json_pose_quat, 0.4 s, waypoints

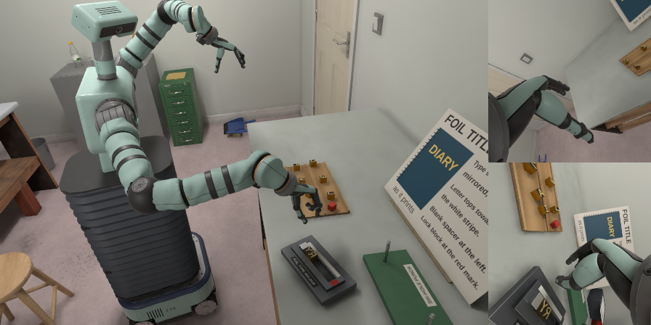R 509 -621 945, 10 -39 -92, 97 24 0, 17, tips 13 19 104, 13 60 105, 5 36 62. L 465 -52 1191, 0 0 -100, -100 0 0, 81, tips 13 10 103, 18 -89 104, 3 -90 105. Base. Camera 219 -1188 1554, 18 81 -56, 95 -28 -10
{"right": {"position": [0.509, -0.621, 0.945], "rotation": [0.161, 0.603, 0.771, -0.125], "gripper": 0.017, "thumb": [0.013, 0.019, 0.104], "index": [0.013, 0.060, 0.105], "middle": [0.005, 0.036, 0.062]}, "left": {"position": [0.465, -0.052, 1.191], "rotation": [0.000, -0.707, 0.707, 0.001], "gripper": 0.081, "thumb": [0.013, 0.010, 0.103], "index": [0.018, -0.089, 0.104], "middle": [0.003, -0.090, 0.105]}, "base": [0.000, 0.000, 0.000]}

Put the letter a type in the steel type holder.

{"right": {"position": [0.578, -0.471, 0.927], "rotation": [0.017, 0.565, 0.825, -0.012], "index": [0.013, 0.059, 0.105]}, "left": {"position": [0.465, -0.053, 1.191]}}
